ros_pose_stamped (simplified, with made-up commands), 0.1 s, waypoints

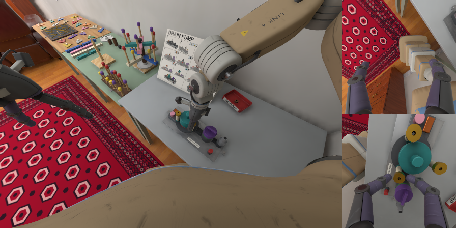R 287 -163 115, 0 0 -100, 80 -60 0, 31, tips 0 -24 146, 0 24 147. L 265 242 307, 0 0 -100, 0 -100 0, 126, tips 0 75 146, 0 -74 147. Base. Camera 68 -40 566, 53 -6 -84, -15 -99 -2
right_pose: {position: {x: 0.2868, y: -0.1628, z: 0.1150}, orientation: {x: 0.893, y: 0.449, z: 0.001, w: 0.002}}
right_gripper: {position: 0.0308}
right_thumb: {thumb_x: 0.0000, thumb_y: -0.0239, thumb_z: 0.1457}
right_index: {index_x: 0.0000, index_y: 0.0235, index_z: 0.1468}
left_pose: {position: {x: 0.2648, y: 0.2418, z: 0.3072}, orientation: {x: -1.000, y: 0.002, z: 0.000, w: 0.001}}
left_gripper: {position: 0.1261}
left_thumb: {thumb_x: 0.0000, thumb_y: 0.0746, thumb_z: 0.1460}
left_index: {index_x: 0.0000, index_y: -0.0741, index_z: 0.1465}
base: {forward: 0.0000, left: 0.0000, turn_left: 0.000}

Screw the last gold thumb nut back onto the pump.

right_pose: {position: {x: 0.2868, y: -0.1633, z: 0.1158}, orientation: {x: 0.902, y: 0.433, z: 0.000, w: -0.002}}
right_gripper: {position: 0.0197}
right_thumb: {thumb_x: 0.0000, thumb_y: -0.0182, thumb_z: 0.1459}
right_index: {index_x: 0.0000, index_y: 0.0186, index_z: 0.1468}
left_pose: {position: {x: 0.2649, y: 0.2424, z: 0.3072}, orientation: {x: -1.000, y: 0.001, z: 0.000, w: 0.000}}
base: {forward: 0.0002, left: 0.0004, turn_left: 0.001}
